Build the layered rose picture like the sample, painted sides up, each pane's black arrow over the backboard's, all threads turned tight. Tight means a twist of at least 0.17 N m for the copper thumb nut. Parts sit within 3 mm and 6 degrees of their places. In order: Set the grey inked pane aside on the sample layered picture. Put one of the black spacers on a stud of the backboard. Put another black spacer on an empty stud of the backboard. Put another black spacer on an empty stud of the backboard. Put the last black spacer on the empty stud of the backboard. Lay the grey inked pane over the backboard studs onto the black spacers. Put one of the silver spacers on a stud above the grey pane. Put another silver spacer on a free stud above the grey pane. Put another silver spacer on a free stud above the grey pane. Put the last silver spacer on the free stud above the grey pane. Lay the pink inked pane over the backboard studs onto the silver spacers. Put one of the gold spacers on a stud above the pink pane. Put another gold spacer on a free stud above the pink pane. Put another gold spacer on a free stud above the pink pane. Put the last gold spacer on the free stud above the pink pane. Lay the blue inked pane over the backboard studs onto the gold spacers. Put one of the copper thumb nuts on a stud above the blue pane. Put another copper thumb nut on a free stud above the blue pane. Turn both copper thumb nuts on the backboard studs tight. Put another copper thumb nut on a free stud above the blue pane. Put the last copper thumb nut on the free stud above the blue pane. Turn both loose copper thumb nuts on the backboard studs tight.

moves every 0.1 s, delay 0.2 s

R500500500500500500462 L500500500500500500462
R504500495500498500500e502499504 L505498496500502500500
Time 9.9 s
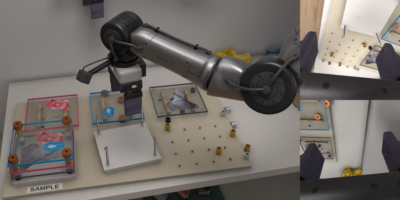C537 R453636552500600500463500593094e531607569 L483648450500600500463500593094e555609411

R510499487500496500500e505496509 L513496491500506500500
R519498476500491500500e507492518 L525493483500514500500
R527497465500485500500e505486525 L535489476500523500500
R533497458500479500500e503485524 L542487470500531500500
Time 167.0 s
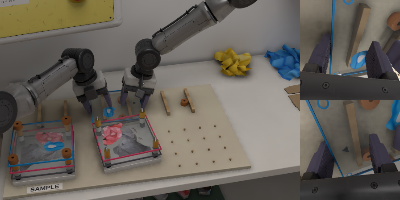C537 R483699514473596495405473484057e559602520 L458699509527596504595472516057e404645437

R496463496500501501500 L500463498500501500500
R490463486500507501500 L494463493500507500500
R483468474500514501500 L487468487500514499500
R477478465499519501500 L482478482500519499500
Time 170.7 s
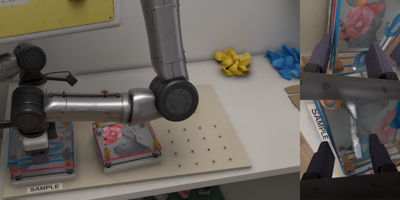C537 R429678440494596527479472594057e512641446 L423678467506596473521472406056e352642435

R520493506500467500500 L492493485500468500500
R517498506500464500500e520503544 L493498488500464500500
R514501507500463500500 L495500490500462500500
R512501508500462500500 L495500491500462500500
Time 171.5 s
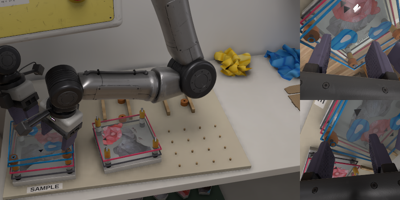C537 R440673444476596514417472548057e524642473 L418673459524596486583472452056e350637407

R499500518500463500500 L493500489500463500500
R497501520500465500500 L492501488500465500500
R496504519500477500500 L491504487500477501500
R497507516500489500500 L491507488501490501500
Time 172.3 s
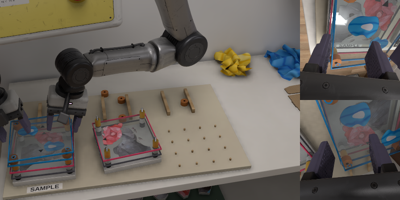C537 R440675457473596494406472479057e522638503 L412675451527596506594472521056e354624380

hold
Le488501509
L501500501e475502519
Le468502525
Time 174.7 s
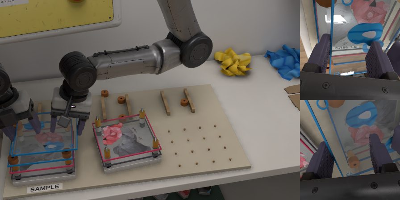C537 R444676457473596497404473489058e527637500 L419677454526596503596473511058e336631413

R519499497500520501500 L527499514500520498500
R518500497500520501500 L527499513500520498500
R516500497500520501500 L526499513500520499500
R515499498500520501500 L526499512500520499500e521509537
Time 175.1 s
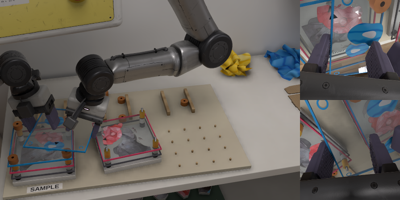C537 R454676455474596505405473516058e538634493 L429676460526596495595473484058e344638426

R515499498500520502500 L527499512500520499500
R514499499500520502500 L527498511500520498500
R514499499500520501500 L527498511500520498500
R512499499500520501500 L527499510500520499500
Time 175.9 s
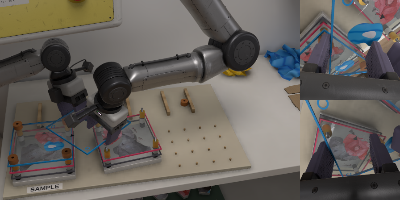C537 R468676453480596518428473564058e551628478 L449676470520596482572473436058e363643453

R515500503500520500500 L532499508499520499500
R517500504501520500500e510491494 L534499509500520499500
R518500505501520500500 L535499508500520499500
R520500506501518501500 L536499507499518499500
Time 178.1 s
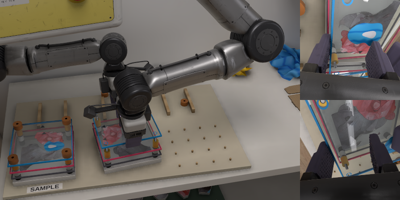C537 R485679454493596526472473592058e562618472 L477679479508596475528474408058e393636478

R500508502501501501500 L502507497e503503493
R500509502 L501509497e502503494
R499509503 L500510498499500500500
R499510503 L500510498
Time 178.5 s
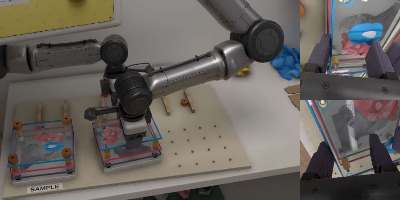C537 R485682454492596526473473592058e562618472 L478682479507596474527473408057e393635479

R501507499 L500507501
R502503495 L499503505
R502500495 L498500506
R501500497
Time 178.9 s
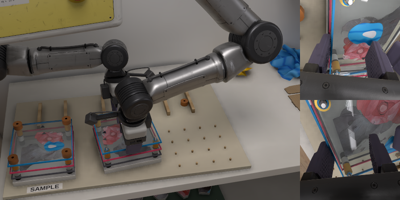C537 R485684454492596527473472592057e561619472 L477685479507596474527473408056e394635478

hold
hold
R500490501 L500491502
R502480504500500500482 L498484506500499500483
R509477516499500500500 L494488521502493501500
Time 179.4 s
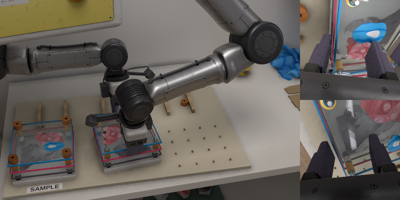C537 R485684453492596527473472592057e562619471 L477684480507596474527473408056e393635479

R517482530498500500500 L488499537504486502500
R523493542497501499500 L484508549506477503500
R526503547495502498500 L483512552508469504500
R527509549494502498500 L483515552508464506500
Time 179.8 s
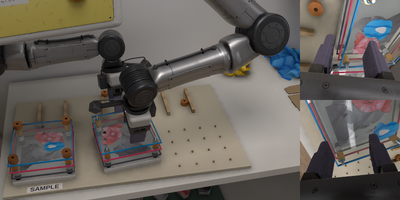C537 R489677458492596525473473593056e566613476 L475681488508597477536475410043e391634481

R527510549493502498500 L482515552508462507500
R527510548492502498500 L482514552507463508500
R527510548492502497500 L481514550506467508500
R528509548492502498500 L484512544504475507500e509493511
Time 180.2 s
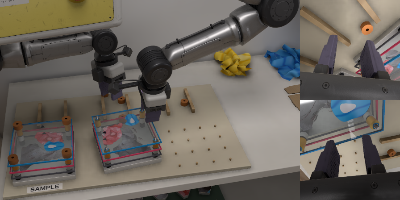C537 R499679478495598518475482595039e573601491 L468686509509599491575488435039e389634482

R528509548493502498500 L488510535503483505500e508492512
R527509548493502498500 L492510525
R525509545494502498500 L495511515
R521508538496501499500 L497508507500500500500
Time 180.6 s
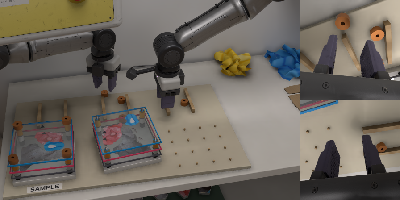C537 R511683497498600507478493597039e577588502 L461691527501600499594499467039e392631485

R517508529
R512511520499500500500
R508514515
R505517510
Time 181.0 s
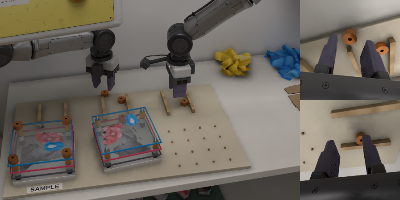C537 R520686513500600501479499598039e577582507 L460694532500600500595500469039e394630487

R503518505
R501512502
hold
R500500500
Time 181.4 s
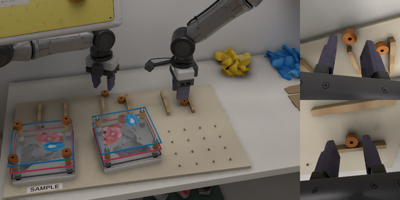C537 R522693518500600500479500598039e576586507 L460694531500600500595500469039e394630487

hold
hold
hold
R500508499 L500508500
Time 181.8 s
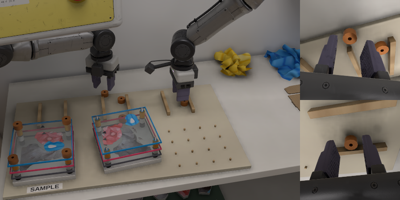C537 R522694518500600500479500598039e575586507 L460694531500600500595500469039e394630487

R500516499 L500515500
R500520498e493513502 L500519499
R500517500500500500462 L500517500500500500461e505498502
R500511501 L500512500e501496505
R500505500 Le498496506
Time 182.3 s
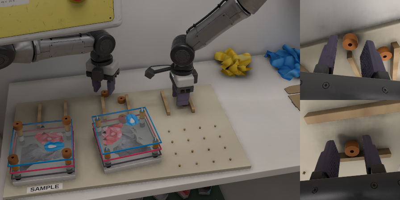C537 R522699517500600500479500598039e574590507 L460699531500600500595500469039e396631486

L500501500
hold
R500500500
hold
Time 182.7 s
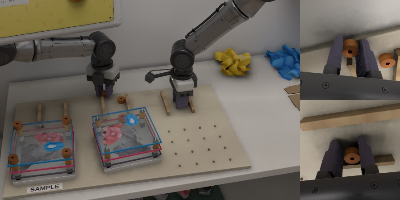C537 R522702518500600500479500598025e573592508 L460702531500600500595500469024e396629488

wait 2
R499490498 L500491500
R498481492500498500500 L500481497501498500500
R494476477500486500500 L500472486500491500500
R490477461500472500500 L501470473500482500500
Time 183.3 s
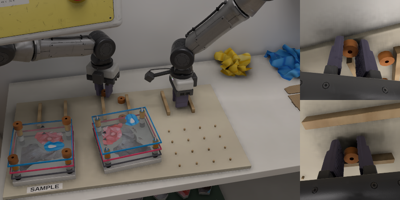C537 R522700517500600500479500598024e573591508 L460700531500600500595500469023e395629488

R487478452500459500500 L501476465500469500500
R487480453500453500500 L501482464500458500500
R488482457500450500500 L501487466499452500500e500519464
R489483459500449500500 L501489469500451500500
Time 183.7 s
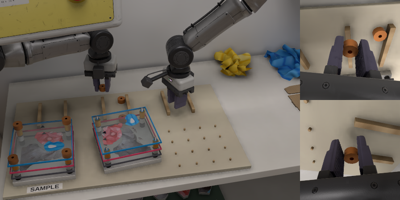C537 R517689499500600500433500574024e576587505 L460688519500600500600500509023e389636478

R489484461500449500500 L500490472500452500500
R490484461500449500500 L501490472500452500500
R489484461500449500500 L501490473500452500500e513512458
R489483460500449500500 L501489473500452500500e515509458
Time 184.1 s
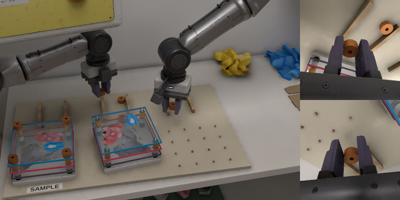C537 R513683485500600500402500520024e576588504 L460684508501600500577499564023e390641466

R488482457500449500500 L500489473500451500500e517507455
R488481454500451500500 L500489471500451500500e520504453
R488482456500459500500 L501488469500452500500e521501451
R489485462500470500500 L502487467500454500500e527496444
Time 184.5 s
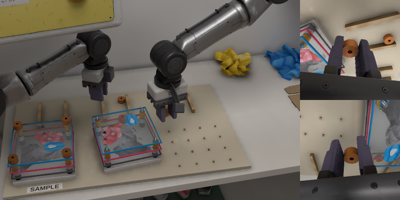C537 R508676468500600500413500450024e574593502 L460680497501600500519499598023e396645448

R492495472499484499500 L502487467500459500500e536489435
R496503481 L501489467499467501500e536484438
R498505491500499500500 L500497475500481501500e524486455
L500504484e509492475
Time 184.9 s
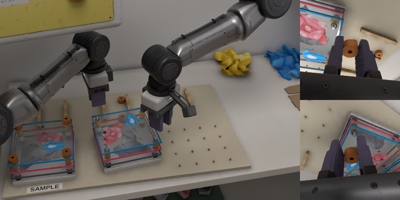C537 R504672453500600500437500423024e570604497 L460674482501600500454500589023e410642419

L500505493
hold
L501500500
hold
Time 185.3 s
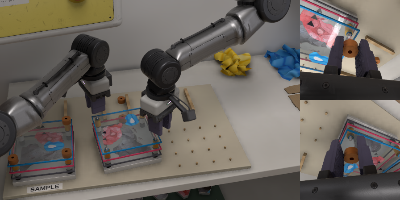C537 R504673453500600500437500422024e570604496 L460675478500600501449499586023e412640412

hold
L500500500
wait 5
R500505500 L500505500e503499497
R501511500 L500511499e504498495
R501514500 L500512499
R501514500 L500509500
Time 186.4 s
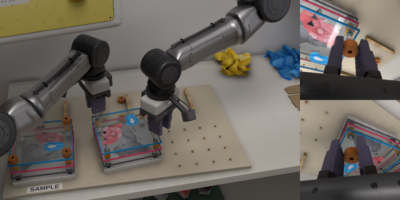C537 R504673453500600500437500423024e570605496 L460676478500600501449499586023e413640412

R500511501 L500507500
R500508500 L500507500
R500506500 L500506500
R500507500 L500506500
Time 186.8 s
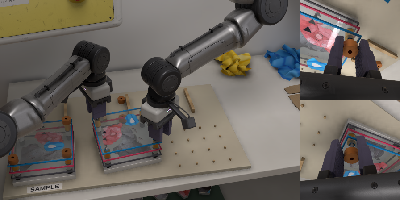C537 R504679453500600500437500423024e568606496 L460680477500600500449499586023e413640411

R500506500
R500505500
R500503500
hold
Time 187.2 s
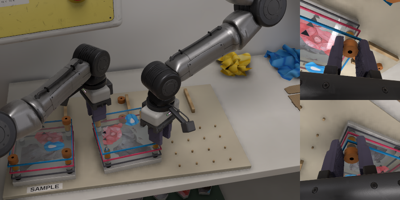C537 R504682453500600500437500423024e568607496 L460682477500600501449500586023e413640411

R500501500
hold
R500501499500504500500
R497501498500525500500
R495501496500548500500
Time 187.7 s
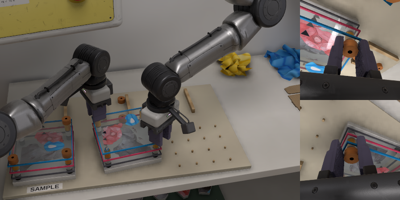C537 R504682453500600500437500423024e567607496 L460682477500600501449499586023e413640411

R493501496500561500500
R492501498500564500500e503502481
R492501500500565500500
R492501501500564500500
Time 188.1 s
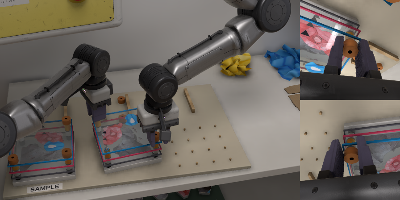C537 R502682452500600500403500477024e569608491 L460682477500600501449499586023e413640411

R493501503500564500500
R493501505500564500500
R495501506500565500500
R496501507500565500500 L500501500500504500500
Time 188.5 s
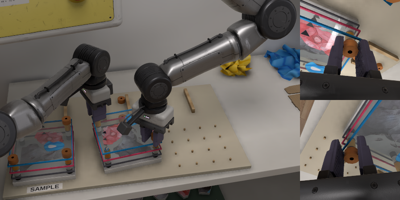C537 R499682452500600500421500562024e570608482 L460682477500600501449499586023e413639411

R498501508500565500500 L500501500500525500500
R500501508500564501500e504495481 L500501500500548500500e471514525
R501501508500564500500 L500501500500561500500
R503501507500564500500 L500501500500564500500e463514539
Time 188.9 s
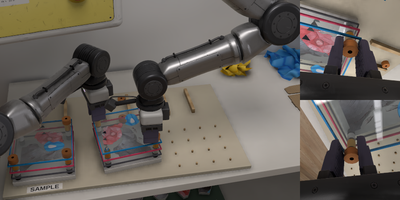C537 R498682455500600500500500600024e572607473 L460682477500600501469500595023e411640412

R505501506500564500500 L500501500500565500500
R506501505500564500500 L500501500500565500500e467506544
R507501503500565500500 L500501499500564500500
R508501502500565500500 L500501499500564500500e473500547
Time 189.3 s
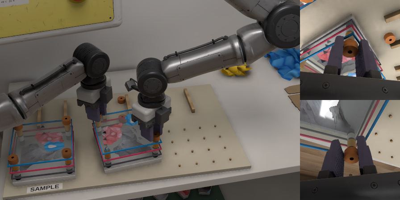C537 R500682458500600500584500554024e574602462 L460682477500600500563500577023e394647431

R508501500500564500500 L500501499500565500500
R508501498500564500500e495487457 L500501500500565500500
R507501497500564500500e490487452 L500501500500564500500
R506501495500563500500e484487446 L500501500500564500500
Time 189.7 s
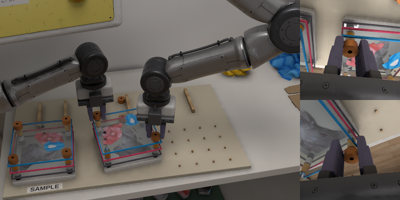C537 R502682459500600500597500478024e574598451 L460682477500600500600500510023e386646445

R505501494500562500500e477487441 L500501500501563500500
R504501494500559500510e479490455 L500501500500562500500
R502501495500540500500e488495478 L500501500500563500500
R500501498500514500500e498500498 L500501500500563500500
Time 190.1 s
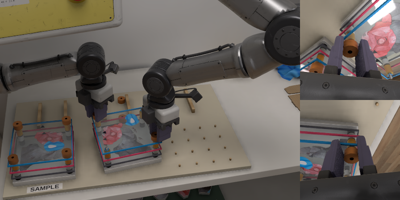C537 R505682457500600500545500411024e568593430 L460682477500600500571500429023e380642465

R494500498500481500500 L500501500500563500500
R488499497500454500500e514515538 L500501500500564500500
R489499498500439500500e518517552 L500501500500564500500
R496500500500436500500e517514555 L500501500500564500500
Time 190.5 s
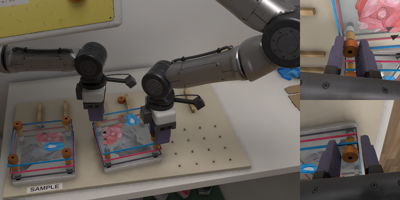C537 R503683455500600500540500408034e566592426 L460682477500600500490500401023e379633483

R500500500500436500500e514510552 L500501500500564500500
R501500500500436500500 L500501500500564500500
R500500499500438500500 L500502500500562500500
R500500499500439500500 L500502500500560500512e512480517
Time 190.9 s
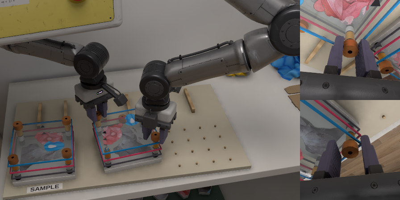C537 R502683455500600500599500485034e574599452 L460682478500600500410499456023e385618502

R500500499499439500500 L500502500500542500500
R500500500499438500500 L500502500500517499500
R499500500500437500500 L500501500500484499500e490516486
R499500500500436500500 L501499499500456500500
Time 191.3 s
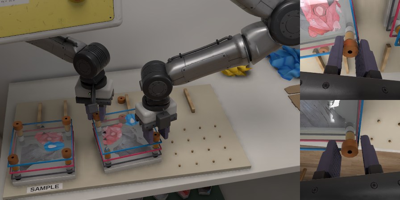C537 R502683455500600500582500557034e575601462 L460683478499600500401499513026e388613507

R499500499500436500500 L500499497500440500500
R501500500500436500500 L500499500500436500500
R500500501500437500500e495506526 L500500500500436500500
R500500500500437500500 L500501500500436500500
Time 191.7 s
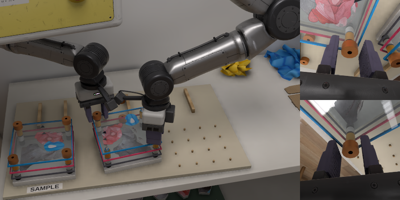C537 R502682455500600500506500600034e574603473 L460682477500600500411500454035e383621498

R500500500500437500500 L500501500500437500500
R500500499500436500500 L500500500500437500500
R500500500500436500500 L501500500500437500500
R500500500500436500500 L501500500500436500500
